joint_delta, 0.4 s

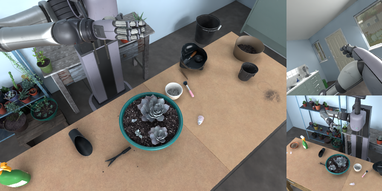R joints 129 81 68 133 0 3 -2, 436 -57 1324, 11 99 -5, 93 -9 35, 81, tips 12 -31 89, 18 110 90, 3 111 90, -11 111 87. Torso joints 826. Camera 826 -308 1644, -44 32 -84, 59 81 0

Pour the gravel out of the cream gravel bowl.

R273403542577344762549500t499500500i500500501m500500500r500501500
